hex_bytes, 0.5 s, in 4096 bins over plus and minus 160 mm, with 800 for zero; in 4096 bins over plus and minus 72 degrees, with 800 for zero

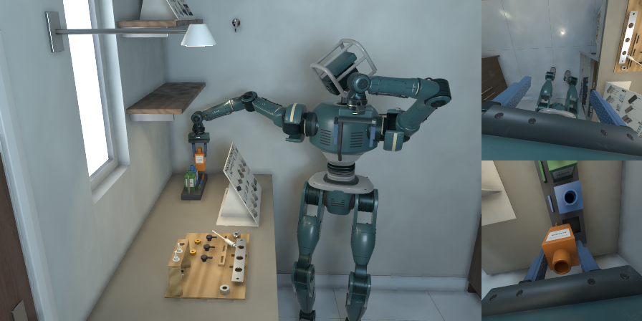R -232 712 2099, 1 100 -1, -100 1 5, 49. L 392 422 1365, 0 100 0, -95 0 33, 110. Base. Camera 1683, 0 34 94, 100 1 0

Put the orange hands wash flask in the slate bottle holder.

8149559C2800800800A3C800800800800800800000800800800
